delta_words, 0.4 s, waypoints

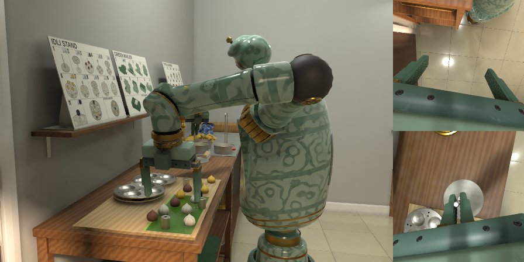R -8 228 1618, -10 88 47, 98 1 19, 8. L -54 247 750, 6 98 17, 95 -1 -31, 110. Base. Camera 448, 0 14 99, 100 -1 0

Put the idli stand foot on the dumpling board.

R left 60 up 3 near 140 tipaway 1 ccw 25 close 8 L right 0 B500500500
